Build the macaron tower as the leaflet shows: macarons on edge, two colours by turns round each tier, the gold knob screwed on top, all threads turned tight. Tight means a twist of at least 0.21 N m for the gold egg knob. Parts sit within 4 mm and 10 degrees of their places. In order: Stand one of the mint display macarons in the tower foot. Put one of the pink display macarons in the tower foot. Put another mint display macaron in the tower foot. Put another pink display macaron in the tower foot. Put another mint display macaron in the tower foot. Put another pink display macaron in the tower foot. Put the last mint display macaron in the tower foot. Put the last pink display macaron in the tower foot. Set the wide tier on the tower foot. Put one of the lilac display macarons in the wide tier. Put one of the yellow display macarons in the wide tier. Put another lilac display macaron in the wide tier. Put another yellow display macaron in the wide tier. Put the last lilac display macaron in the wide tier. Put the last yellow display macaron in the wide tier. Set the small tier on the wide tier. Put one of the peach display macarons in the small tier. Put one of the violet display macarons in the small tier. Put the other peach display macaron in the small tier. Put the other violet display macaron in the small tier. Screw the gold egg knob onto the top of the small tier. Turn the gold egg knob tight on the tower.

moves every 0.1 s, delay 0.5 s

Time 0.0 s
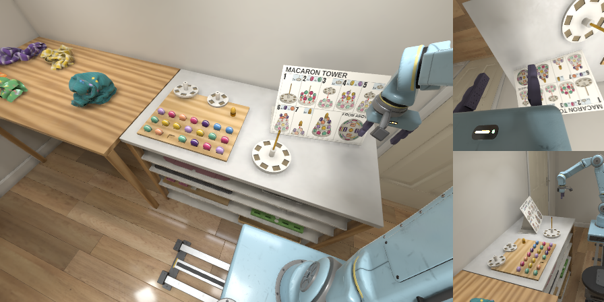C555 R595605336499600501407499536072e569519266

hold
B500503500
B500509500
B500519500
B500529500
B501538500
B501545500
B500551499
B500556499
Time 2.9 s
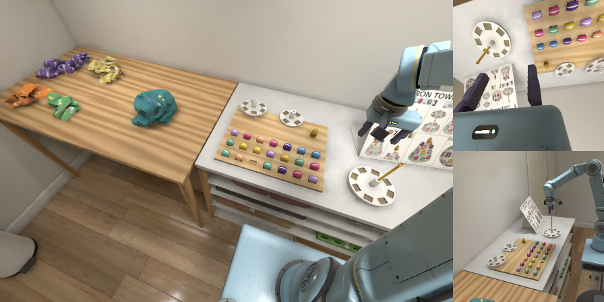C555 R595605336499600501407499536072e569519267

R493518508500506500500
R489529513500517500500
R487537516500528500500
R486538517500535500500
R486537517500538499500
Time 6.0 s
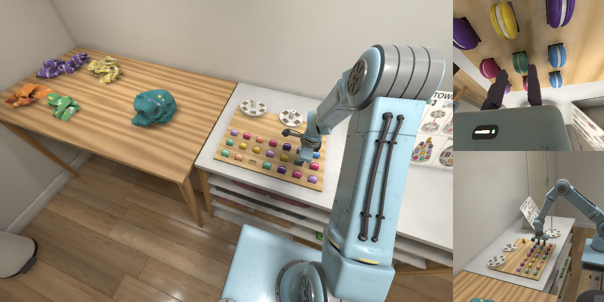C555 R577671358500600500537500593036e566550318

R500499500500500500484
hold
R500500500
hold
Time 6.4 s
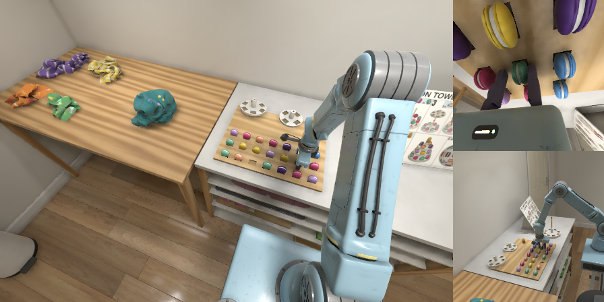C555 R577674358500600500537500593036e566552319

hold
R500500500500500500494
hold
hold
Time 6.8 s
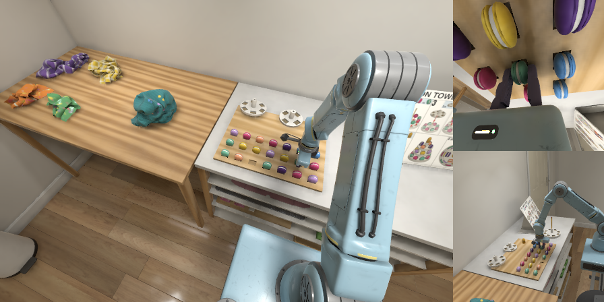C555 R577674358500600500537500593024e566552319

R500490500
R501480499500503500500
R509472497500511500500e501482483
R519471495500521500500e503482482
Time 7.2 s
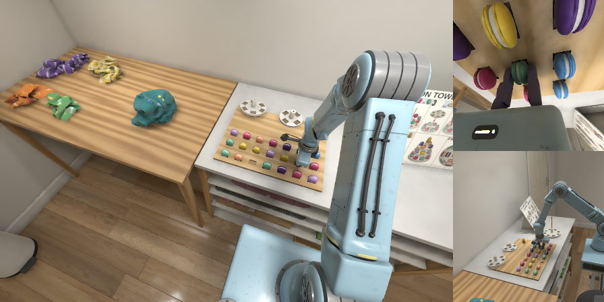C555 R577674358500600500537500593024e566552319

R528477492500531500500e504487486
R532486491500537499500e505493492
R535492491500539499500e506497496
R536492490500539500500e506499497
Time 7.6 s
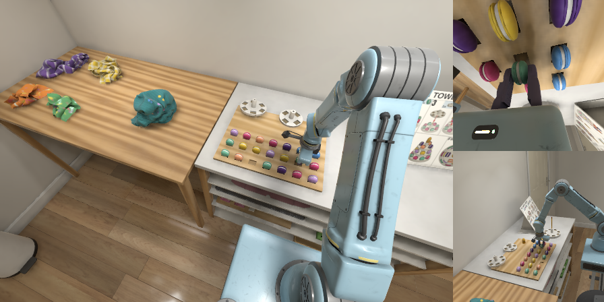C555 R578666357500600500544500590024e566547315

R536492490500539500500
R535493490500539499500
R535495488500539499500
R535497486501539499500
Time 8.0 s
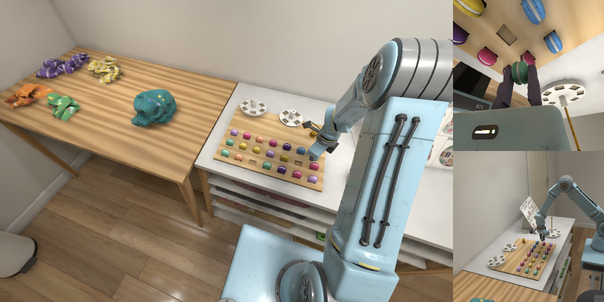C555 R592659354500600500583500555024e568543311

R534501484501539499500
R533504482500537500500
R533507480500528500500
R531509480500518500500
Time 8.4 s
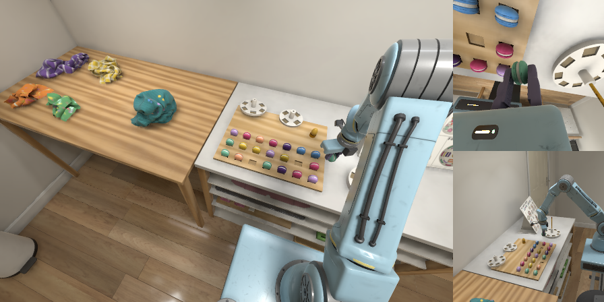C555 R607656349500600499600500499024e570543310

R521510486500509500500e518506500
R510509493e512504500
R503506497e505502501
Re501500500
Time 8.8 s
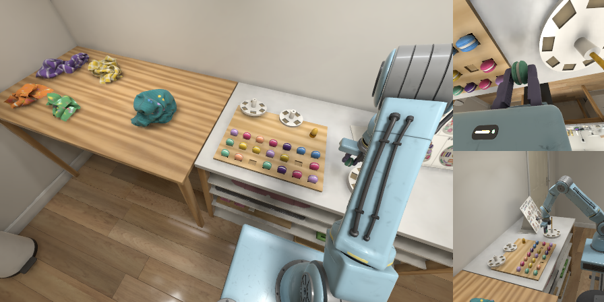C555 R622657341500600500585500448024e575546312

hold
hold
hold
R503507501
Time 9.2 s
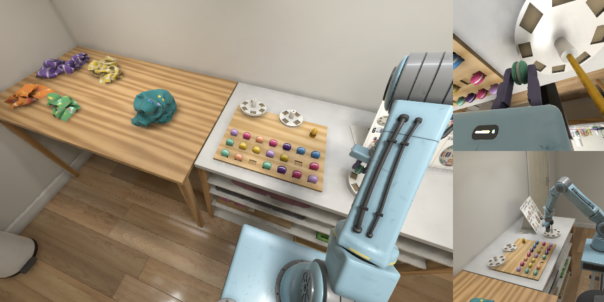C555 R628661337500600500581500441024e580549312

R506516501
R506521501
R503521500
R501516500
R501510500500500500510
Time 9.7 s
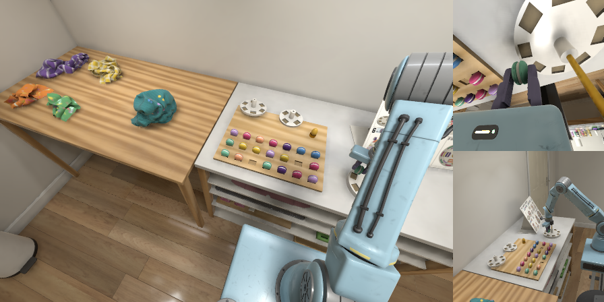C555 R629662337500600500581500441024e581549313

R500504500500500500508
hold
hold
hold
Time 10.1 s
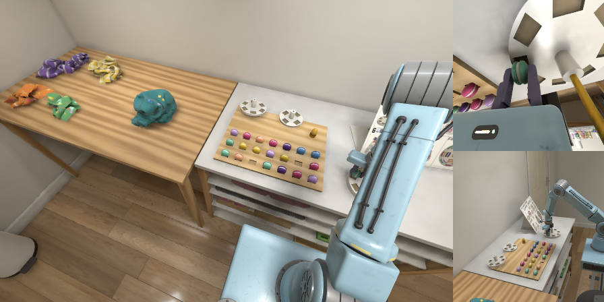C555 R630671337500600500581500441024e585555316

hold
R500490500
R499479501500498500504
R493468504500489500500
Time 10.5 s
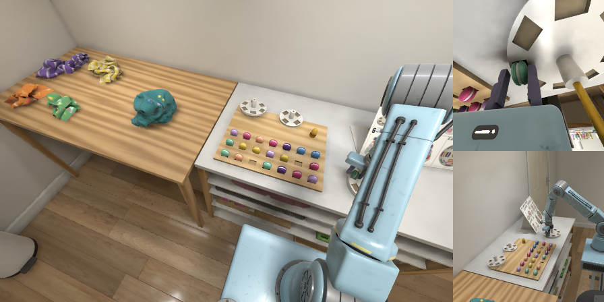C555 R630672337500600500581500441032e585556316

R488463508500479500500
R484466510500470501500
R481475511500463501500
R477485512500461500500e495486486
R474491512500461500500
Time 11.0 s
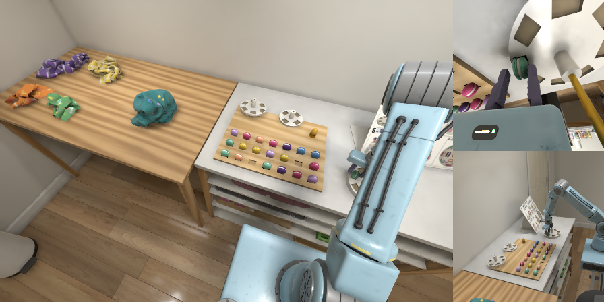C555 R630666337500600500583500444036e582551314

R472499512499461500500
R471505511499461500500
R470508511500460501500
R471507511500460501500
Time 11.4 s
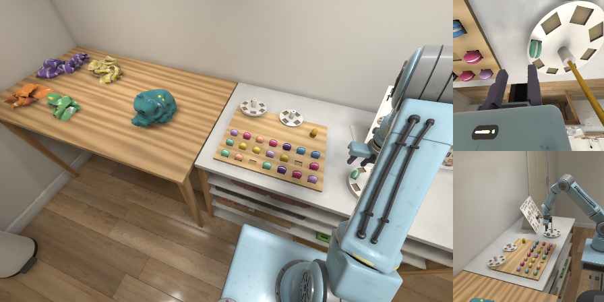C555 R622652342500600500599500490036e577542306

R471508511500461500500
R470509511500464500500
R472515510500471500500
R476520509500479500500
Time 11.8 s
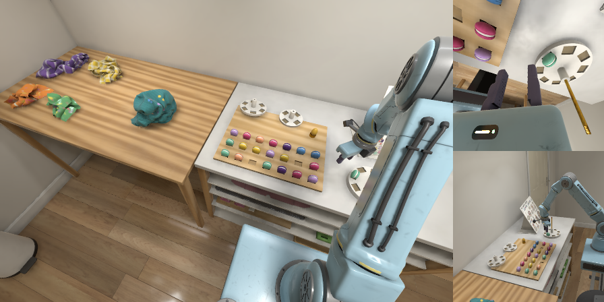C555 R610652347500600500588500548036e576540305

R485520506500490500500
R494515502500497500500
hold
R500502500
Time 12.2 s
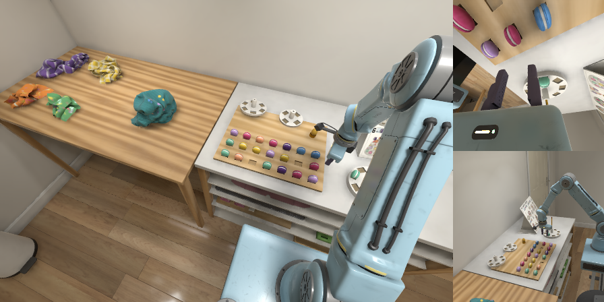C555 R597656352500600500548500588036e574542307

hold
hold
hold
hold
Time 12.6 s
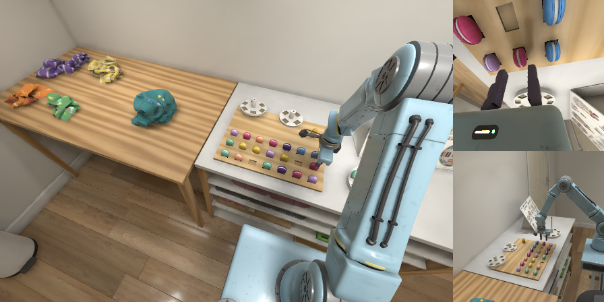C555 R591664354500600500536500593036e573545311

hold
R501500500
hold
hold
hold
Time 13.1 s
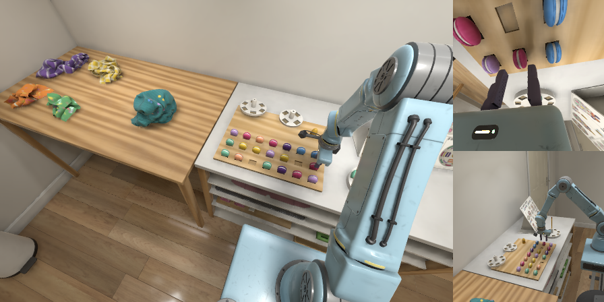C555 R591664354500600500536500593036e574545312

R501506499
R501513498
R501519497
R500520497
R499516498
R499509499
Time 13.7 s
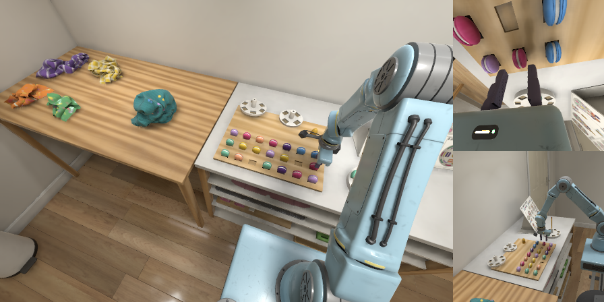C555 R592664354500600500536500593036e574546312

R499504499
hold
R500500500
R500500500500500500484
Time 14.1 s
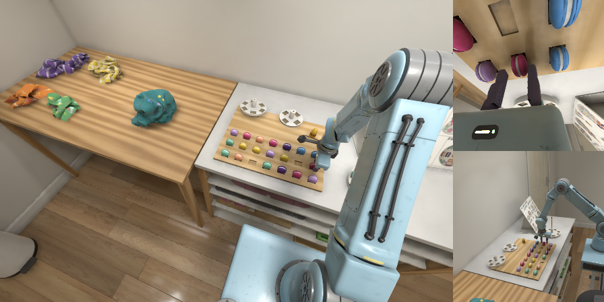C555 R592672353500600500536500593036e576551316

hold
hold
hold
hold
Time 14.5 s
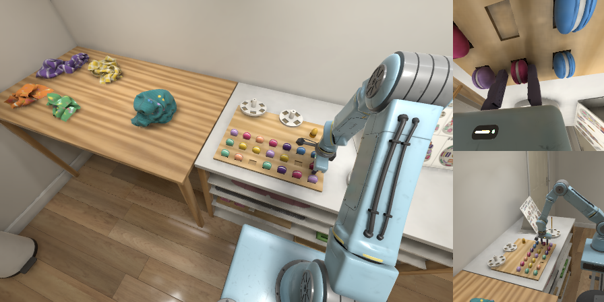C555 R592674352500600500536500593036e576551316

R500500500500500500494
hold
hold
R500492500
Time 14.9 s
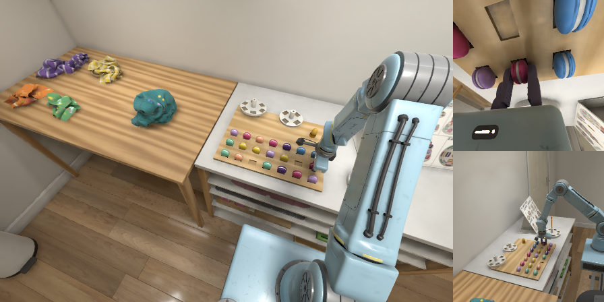C555 R592674352500600500536500593024e576551316

R501482499500502500500e501488489
R506473494500508500500e501482482
R514470488500515500500e499479479
R524476478500525500500
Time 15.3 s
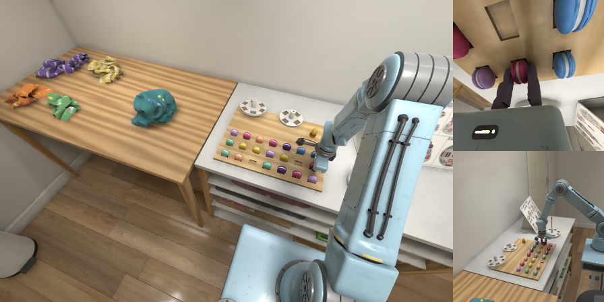C555 R592674352500600500536500593024e576551316

R532484470500533500500
R536488466500537500500
R537490465500537500500
R538493468500536500500
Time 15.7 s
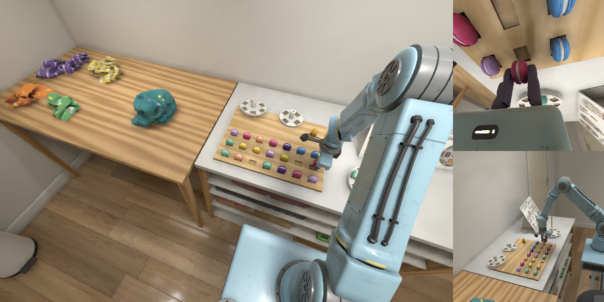C555 R595664350500600500547500588024e576544309

R540497471500534500500
R537504481500524500500
R532510491500513500500
R520512497499506499500
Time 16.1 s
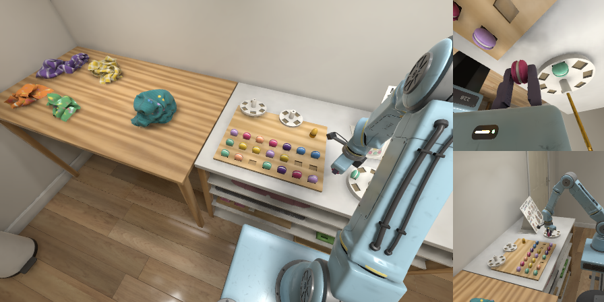C555 R609658336500600500585500553024e579539302

R509510499
R502506500
hold
hold
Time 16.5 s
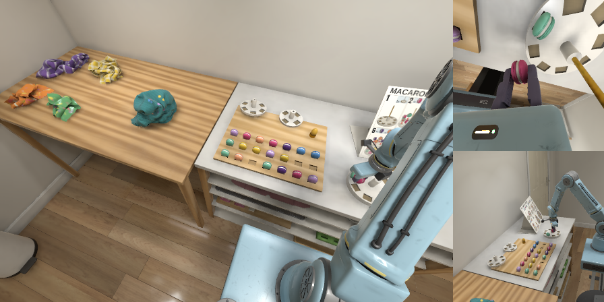C555 R625659327499600500598501518024e587541301

hold
hold
R501508500
R501516500
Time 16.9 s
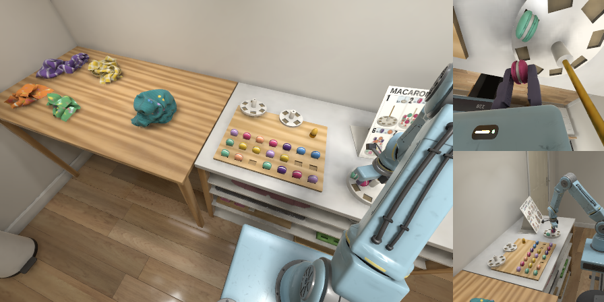C555 R628662327500600499599500516024e589543302

R502519500
R501518499501500500500
R500514500
R500509500500500500510
R499504500500500500508
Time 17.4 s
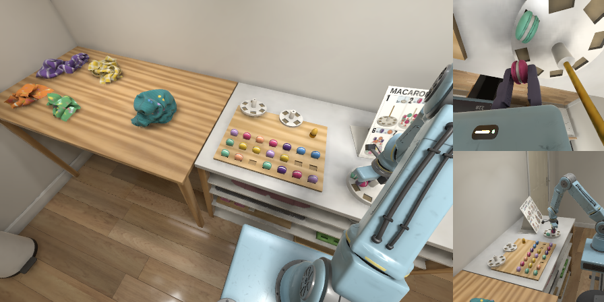C555 R628665327500600499599500516024e590546304

hold
hold
hold
hold
